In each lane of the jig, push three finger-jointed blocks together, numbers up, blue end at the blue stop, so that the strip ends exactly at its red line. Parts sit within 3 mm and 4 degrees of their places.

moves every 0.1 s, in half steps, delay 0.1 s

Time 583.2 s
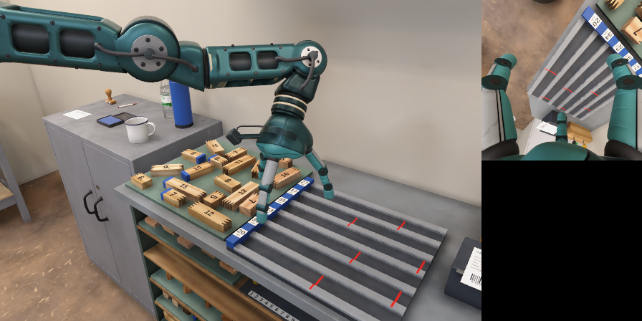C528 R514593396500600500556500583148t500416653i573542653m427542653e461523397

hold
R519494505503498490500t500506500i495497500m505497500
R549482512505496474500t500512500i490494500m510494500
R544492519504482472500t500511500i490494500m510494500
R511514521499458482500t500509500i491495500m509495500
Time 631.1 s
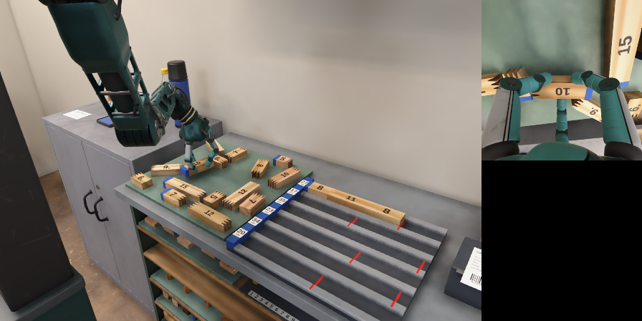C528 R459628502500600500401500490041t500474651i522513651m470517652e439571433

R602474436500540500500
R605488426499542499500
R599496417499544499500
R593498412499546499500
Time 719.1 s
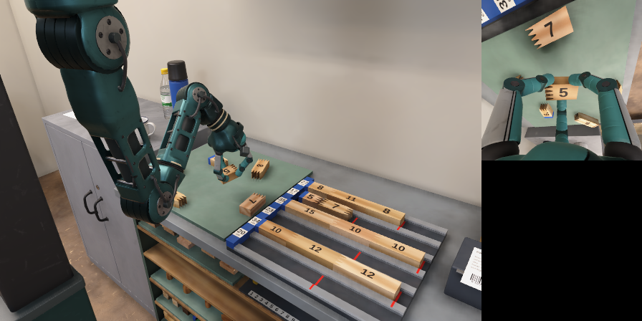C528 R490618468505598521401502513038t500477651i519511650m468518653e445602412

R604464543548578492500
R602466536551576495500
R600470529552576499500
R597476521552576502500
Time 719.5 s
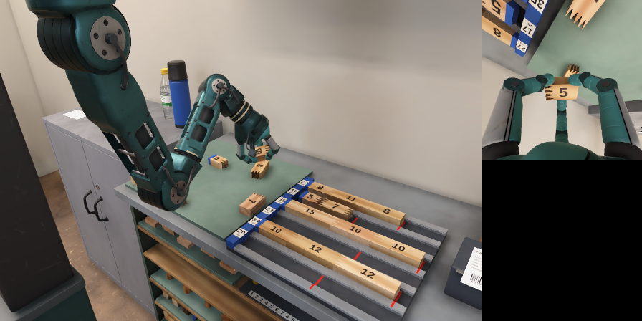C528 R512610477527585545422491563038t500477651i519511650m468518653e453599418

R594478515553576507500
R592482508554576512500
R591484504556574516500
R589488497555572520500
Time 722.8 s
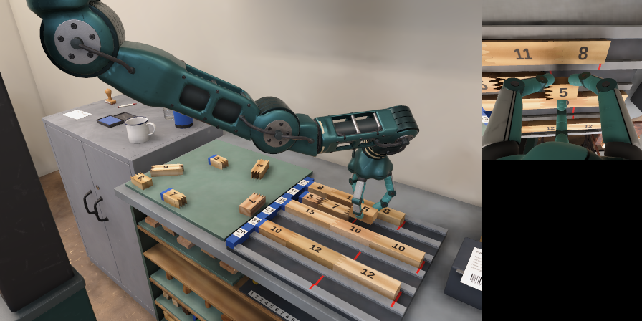C528 R569631433502600494532494405038t500477651i519511650m468518653e510562408

R501522501
R500520500
R499514501
R490510508
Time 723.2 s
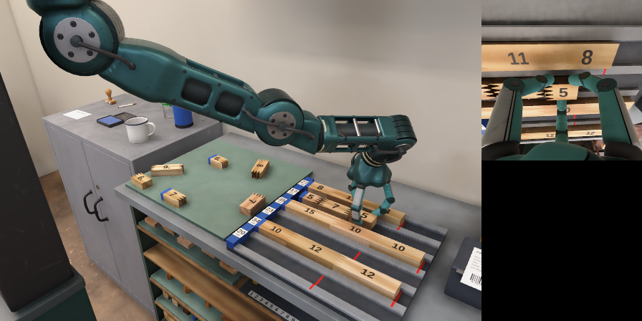C528 R569635433502600494532494405038t500477651i519511650m468518653e511558409

R481504515
R477500520
R477500520
R477500520
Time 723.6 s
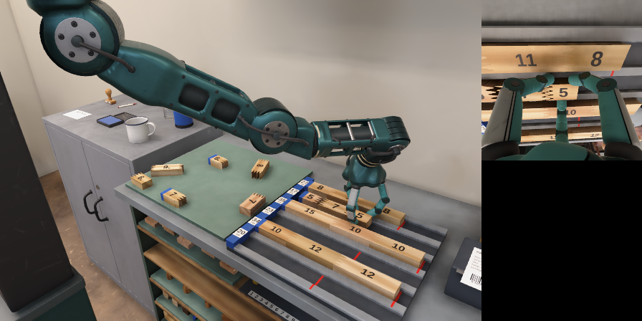C528 R566636436502600494532494406038t500477651i519511650m468518653e506566410

R477500520
R478500518
R478500518
R481500515
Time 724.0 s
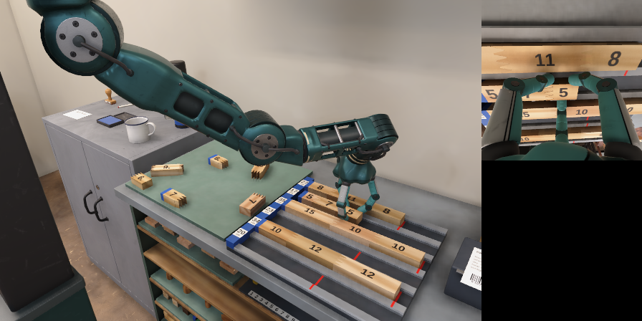C528 R561636440502600494532494405038t500477651i519511650m468518653e501572412

R485500511
R493500505
hold
hold
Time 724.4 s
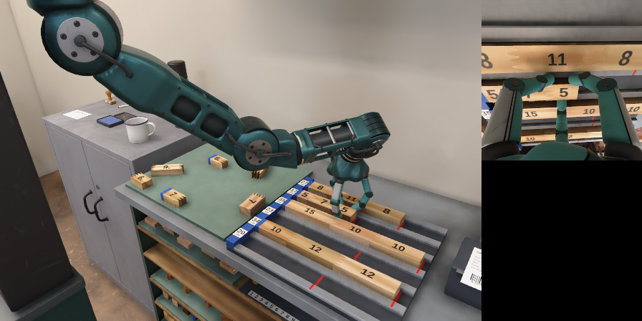C528 R559636442502600494532494406038t500477651i519511650m468518653e500574412

hold
Rt500500499i499500499m510494497
Rt500492501i507504501m505497499
Rt500488501i512507502m501500500
Rt500488502i512507503
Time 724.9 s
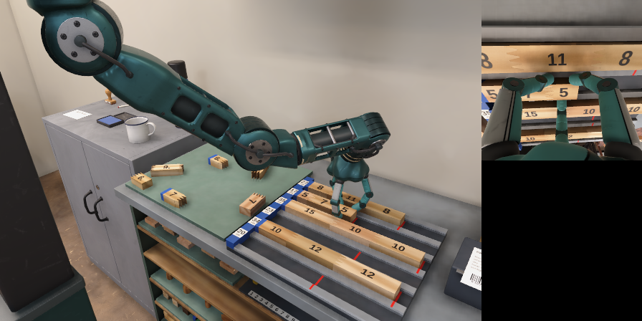C528 R559636442502600494532494406043t500473651i522513651m468518653e500574412

Rt500491501i510506502
Rt500497501i504502501
Rt500499500i501501500
hold
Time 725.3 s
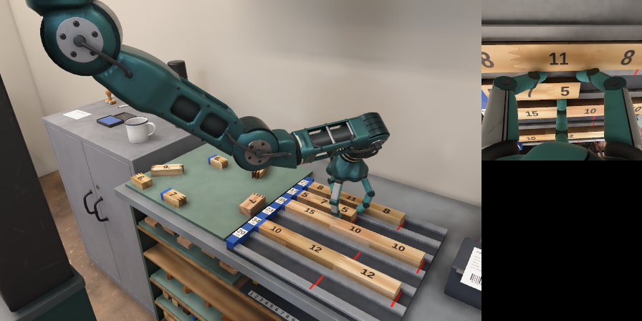C528 R559636442502600495532494405056t500463653i531518653m469518653e500574412

R500502500
R499496499
R500470500500498497500
R503442511501490493500
R506430546504466484500
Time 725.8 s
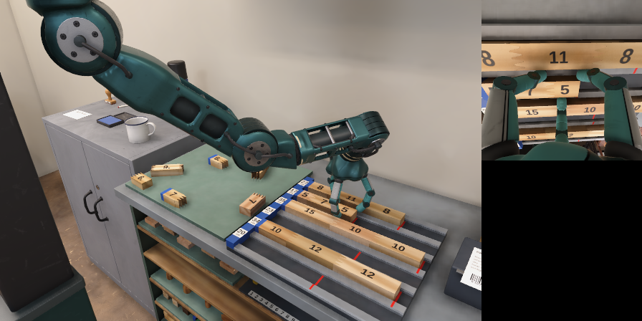C528 R559632442503600495533494406056t500463652i532518653m469518653e499575412

R505438583506440473500
R501456606504426463500
R497476611501420460500
R491486608500418462500
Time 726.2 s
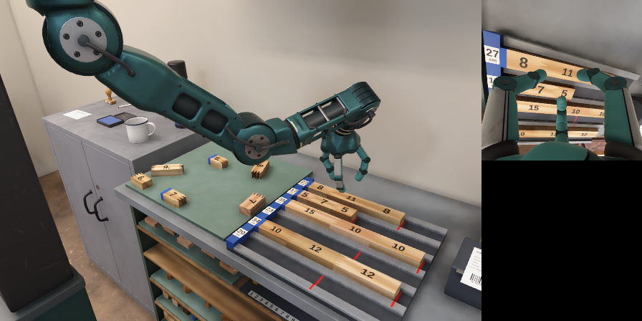C528 R560621459525597504567485427056t500463652i532518653m469518653e497573422

R484490604497418462500
R472490602493416464500
R464492599490416464500
R458492597486416465500
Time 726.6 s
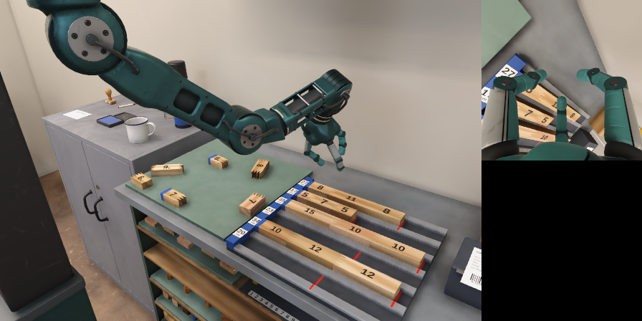C528 R557618481543588521590462477056t500463652i532518653m469518653e492572432

R451496593484418467500
R442496588480418468500
R436498580479418470500
R430496574476416470500
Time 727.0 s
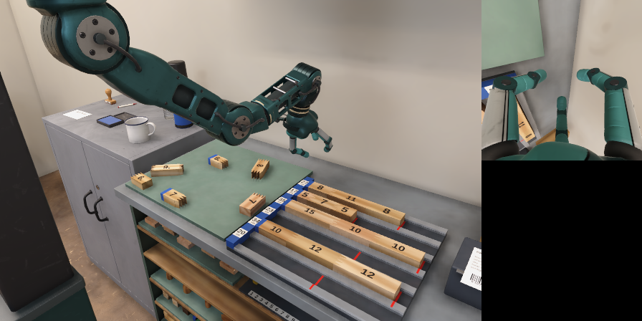C528 R546617501545581537574443534056t500463652i532518653m469518653e484572442

R425498570475416471500
R420500565470418473500
R416502559469418475500
R413502554469418477500
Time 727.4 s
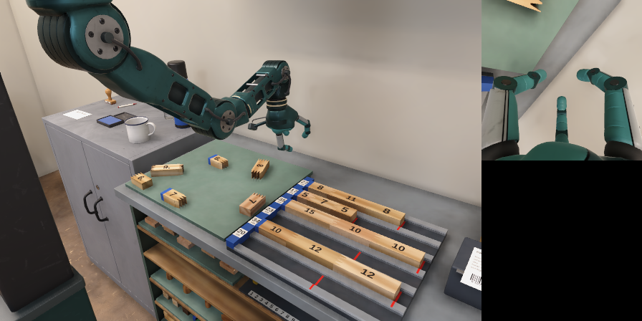C528 R530617515536581546528443578056t500463652i532518653m469518653e474572450

R409504547468418479500
R406504538465418482500
R401506529464418483500
R399508519461418489500
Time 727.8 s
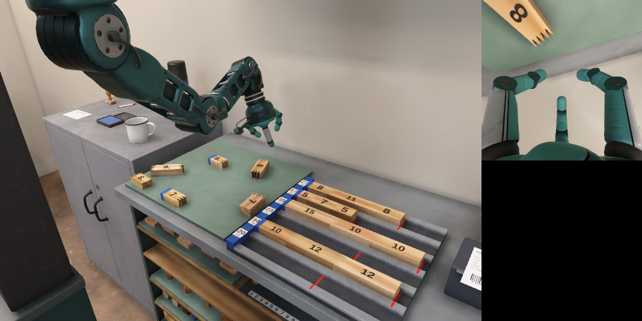C528 R511618524521588543470464588056t500463652i532518653m469518653e464572456

R398512508459420492500
R399512498456420495500
R400516491456422498500
R409520487460430502500
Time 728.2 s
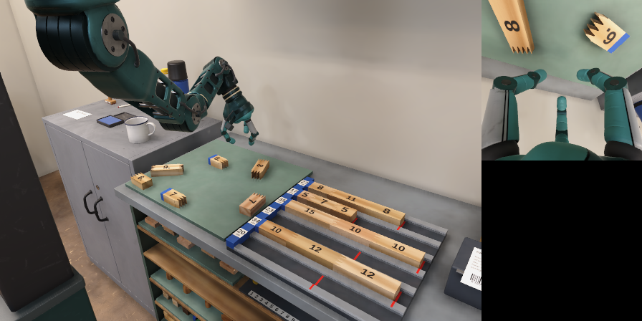C528 R489621525507597523423491563056t500463652i532518653m469518653e453572460

R423524487468442503500
R444534487476458503500
R466538490485472502500
R483526495493486502500
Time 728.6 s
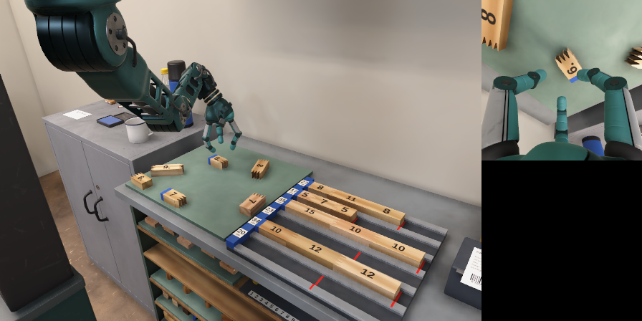C528 R474627521501600502405500531056t500463652i532518653m469518653e447573460

hold
R500500500500500500500
hold
hold
R503510500t500498500i502501500m497501500
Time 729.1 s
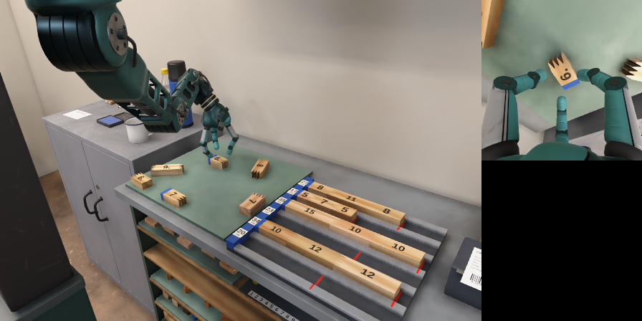C528 R473629521500600500404500527056t500463652i532518653m469518653e446573460

R504520498
R503528497t500498500i502501500
R501528499
R500522500
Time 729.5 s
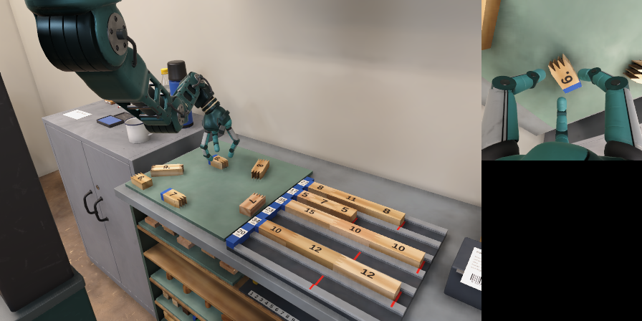C528 R473633521500600500404500527061t500461653i533519653m466519653e447574460

R499514501
R500508500
hold
hold
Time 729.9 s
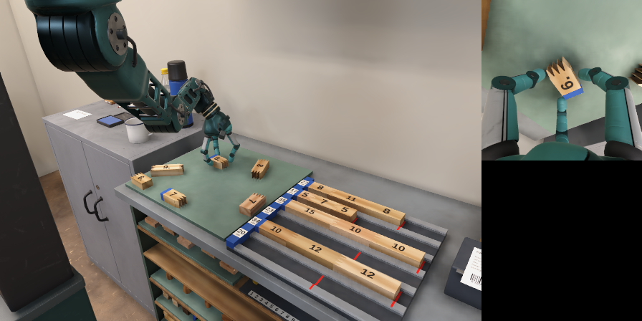C528 R473636521500600500404500527061t500461653i534519653m466520653e447573460

hold
Rt500506500i495497500m505497500
Rt500511500i490494500m510494500
Rt500503499i496498499m504498499
Rt500506498i492495497m508495497
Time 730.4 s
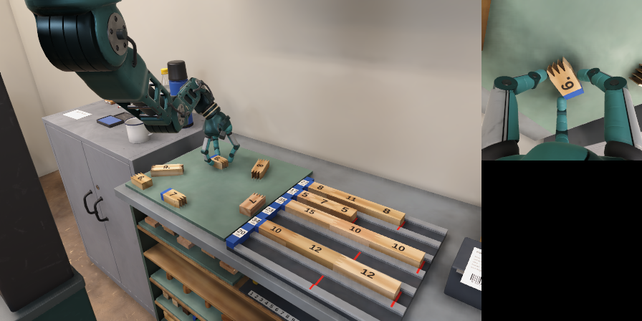C528 R474636521500600500404500527049t500468653i529517653m472516653e447573460

Rt500507497i488493495m510494496
Ri489494496
R500484500i489494496
R500454500m506497498
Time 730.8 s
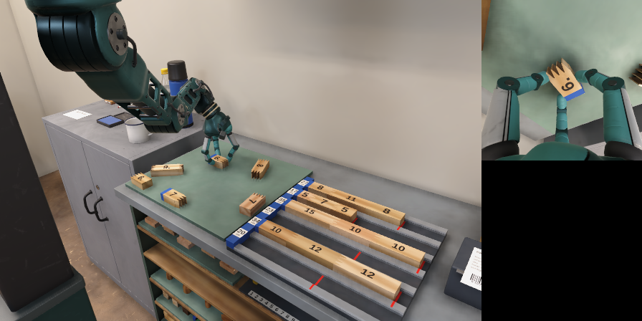C528 R474636521500600500404500527044t500470651i528516652m476514651e447574460

R520438483
R554444452m505498498
R581464423
R589480408499498501500
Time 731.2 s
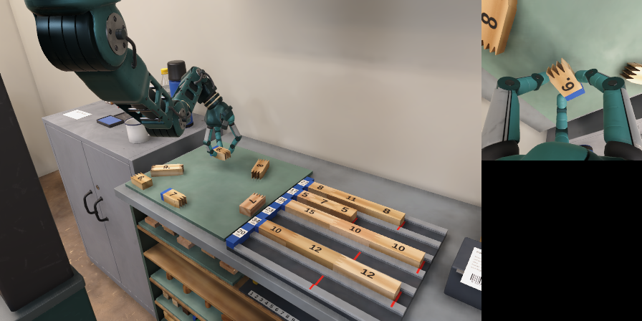C528 R480625515500600501404500527044t500470651i528516652m476514651e451579454

R587492398
R580498394499498499500
R570500390499498499500
R563500387i489492497m505498499
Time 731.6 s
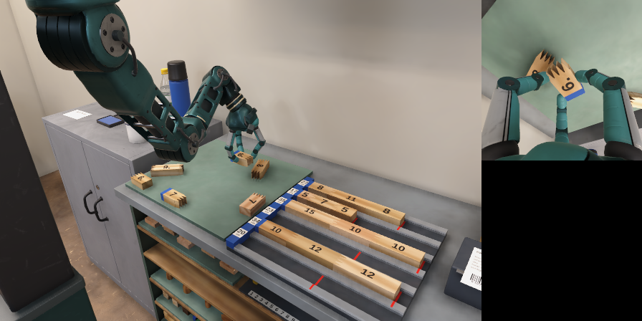C528 R498623494500600500403500525044t500470651i528516652m476514651e457589439

R557500381499498499500i489492496m505499499
R549500377499496499500i489492496m505499499
R538500375i488492496m506499499
R528498371i488492496m506499499
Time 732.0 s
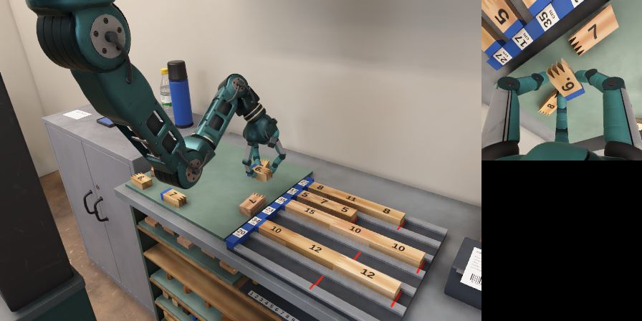C528 R509623469500600500403500523044t500470651i528516652m476514651e457596423

R515500370500498500500i489492496m506499499
R504500371i489492496m506499498
R492500372499498499500i489492496m506499498
R480500374497498500500i489492496m506499498
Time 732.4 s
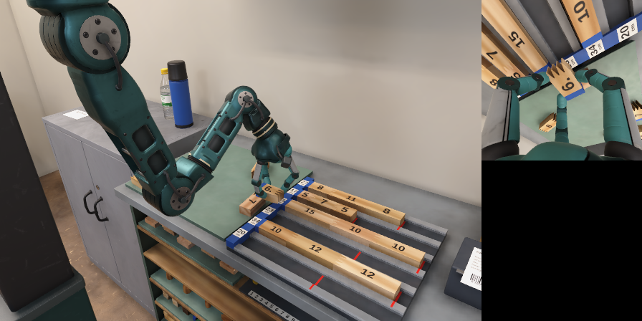C528 R512623442500600501402500522044t500470651i528516652m476514651e451601407

R470506384497496500500i489492496m506500498
R466512401i489492496m505500498
R468520425i489492496m505500498
R475530450i489491496m505500499
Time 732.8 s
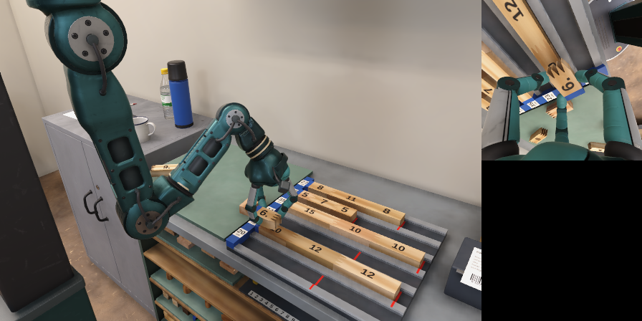C528 R506624419500600500402500520044t500470651i528516652m476514651e438603397

R485528475500500500500i489491496m505500499
R492516490i489491496m505500499
Ri489491496m505500499
Ri489491496m505500499
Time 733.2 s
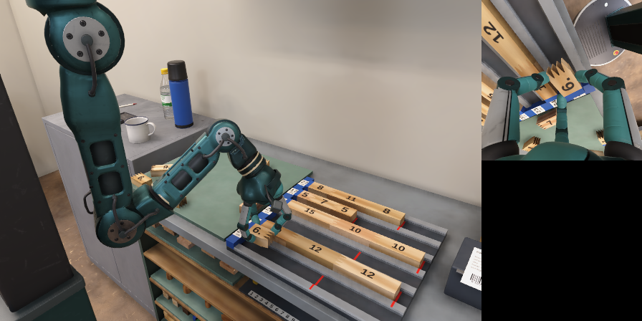C528 R503629414500600500402500520044t500470651i528516652m476514651e433603394

Ri489491496m505500499
R503506500500502500500i489491496m505500499
R506516497500510500500i489491496m505501499
R505524494500512500500i489491496m505501499
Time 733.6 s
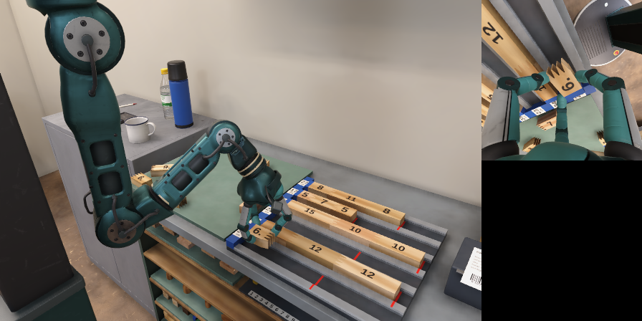C528 R503630414500600500403500523044t500470651i528516652m476514651e433603394

R503528497i489491496m505501499
R500524500i489491496m505501499
R500518500i489491496m505501499
R500512500i489491496m505501499
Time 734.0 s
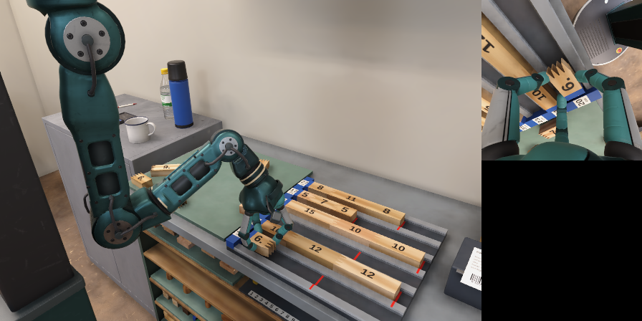C528 R504635413500600500403500526044t500470651i528516652m476514651e431603393

Ri489491496m505501499
Ri489491496m505501499
Ri489491495m505502499
Ri489491496m505502499
Rt500502499i494495498m503501499
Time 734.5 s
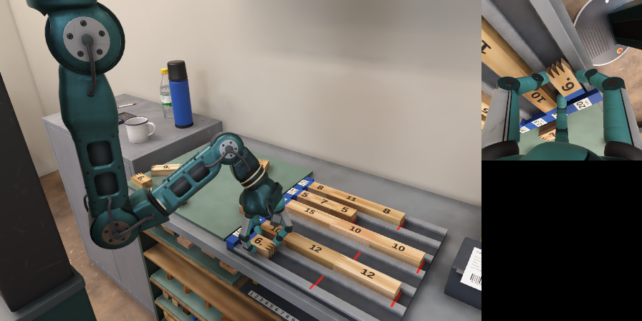C528 R504636413500600500403500526044t500470651i528516652m475514651e430603393

Rt500501500i500500501m501500500
Rt500499500i501500500m499500500
Rt500498500i501501500m498501500
Rt500497500i501501499m497502500
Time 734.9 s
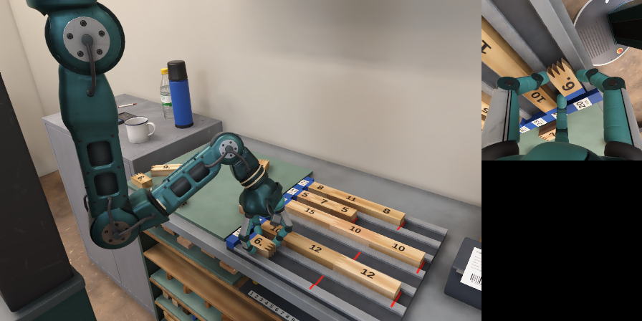C528 R504636413500600500403500526047t500469651i530518653m475515651e430603393

Rt500497500i502501499m497502500
Rt500497500i502501500m497502500
Rm496502500
Rt500498501m496502501
Rt500498501
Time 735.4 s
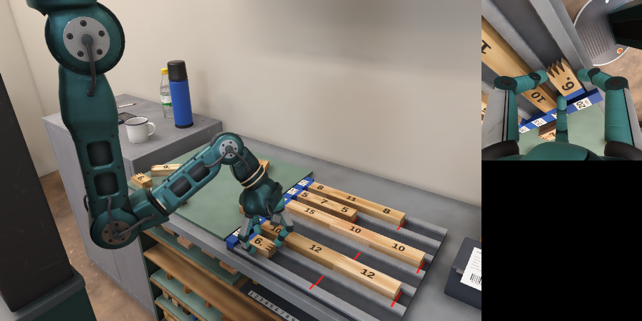C528 R504636413500600500403500526054t500465651i532519652m470517651e430603393

R501484501t500498501m498501501
R503456506
R518440527500502500500m499501500
R541442565t500499500
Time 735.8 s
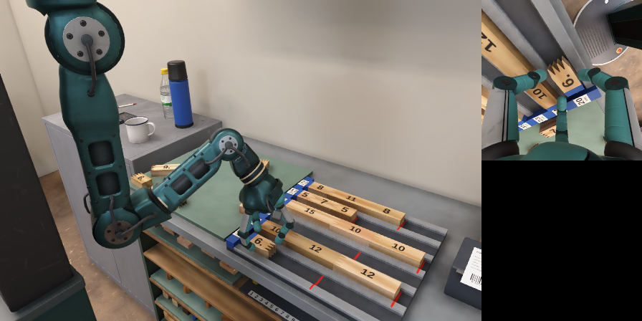C528 R504630414500600500403500526057t500463652i532519653m468518652e436603395

R554460598499504501500
R552480618499504501500
R543494625500504500500
R529498629500504500500
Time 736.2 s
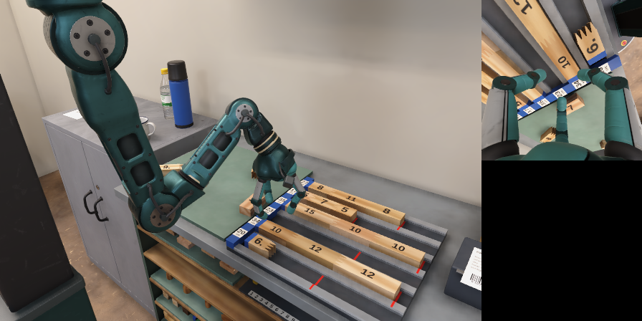C528 R514623434500600499404500528058t500462652i532519653m468519652e454600409

R516500631500504500500
R505500631501504499500
R496500632503504500500
R486500631503504500500
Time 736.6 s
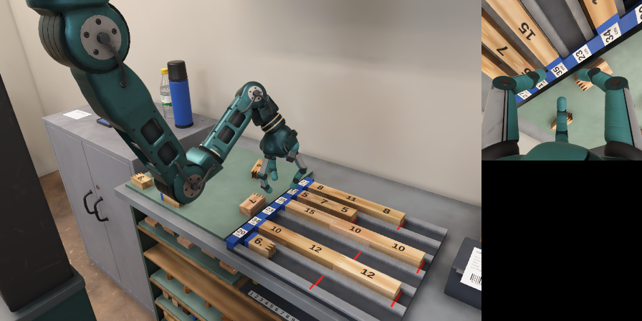C528 R517623462500600499405500531058t500462652i532519653m468519652e462594426

R476500630
R466502626501502499500
R460506615500504500500
R459514598
